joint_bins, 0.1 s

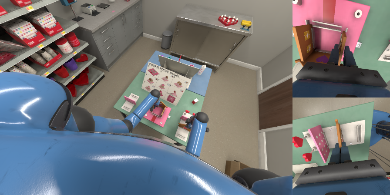R joints 6 -10 110 0 -100 -86, 374 -246 101, 0 0 -100, -99 17 0, 6. L joints -20 9 83 0 -92 10, 469 74 67, 0 0 -100, 17 99 0, 19. Torso joints 805. Base. Camera 93 20 913, 46 15 -87, 31 -95 0

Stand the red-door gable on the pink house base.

128 128 130 128 126 128 0 128 128 130 128 126 128 51 128 128 128 128
